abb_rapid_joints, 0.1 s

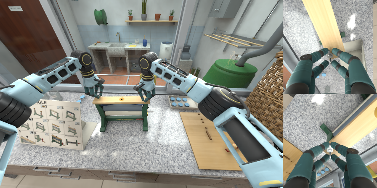R joints 87 10 -73 65 80 -103 7, 551 -37 253, 1 0 -100, 70 72 1, 0, tips 18 -8 132, 19 9 132, -19 9 132, -19 -8 131. L joints 94 38 -83 66 89 -99 7, 583 266 254, -1 -1 -100, -93 37 0, 7, tips 19 12 131, 19 -11 132, -19 -10 131, -19 12 131. Torso joints 843. Base. Camera 140 0 632, 76 -1 -65, -2 -100 0
T_ROB_R: MoveAbsJ [87.2,10.4,-72.5,65.2,79.6,-103.5,7.4], vmax, fine, tool0;
T_ROB_R: g_MoveTo 0.3;
T_ROB_R: Set_thumb [18.4,-7.8,132.3];
T_ROB_R: Set_index [18.6,8.7,132.0];
T_ROB_R: Set_middle [-18.6,9.5,131.9];
T_ROB_R: Set_ring [-18.6,-7.9,131.3];
T_ROB_L: MoveAbsJ [93.6,38.2,-83.4,66.2,89.5,-99.1,6.7], vmax, fine, tool0;
T_ROB_L: g_MoveTo 6.7;
T_ROB_L: Set_thumb [18.6,12.3,131.3];
T_ROB_L: Set_index [18.6,-10.6,131.6];
T_ROB_L: Set_middle [-18.6,-10.3,131.0];
T_ROB_L: Set_ring [-18.6,11.7,131.4];
Set_torso [842.8];
Set_base [0.0,0.0,0.0];

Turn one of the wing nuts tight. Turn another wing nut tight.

T_ROB_R: MoveAbsJ [87.1,10.2,-72.2,65.0,79.3,-103.7,45.2], vmax, fine, tool0;
T_ROB_R: g_MoveTo 0.0;
T_ROB_R: Set_thumb [18.4,6.3,124.3];
T_ROB_R: Set_index [18.6,-12.3,120.0];
T_ROB_R: Set_middle [-18.6,-10.5,120.9];
T_ROB_R: Set_ring [-18.6,11.1,120.3];
T_ROB_L: MoveAbsJ [93.7,38.3,-83.5,66.4,89.5,-99.0,-30.7], vmax, fine, tool0;
T_ROB_L: g_MoveTo 5.4;
T_ROB_L: Set_thumb [18.6,12.8,131.3];
T_ROB_L: Set_index [18.6,-9.2,131.4];
T_ROB_L: Set_middle [-18.6,-5.2,131.0];
T_ROB_L: Set_ring [-18.6,5.7,131.4];
Set_torso [841.1];
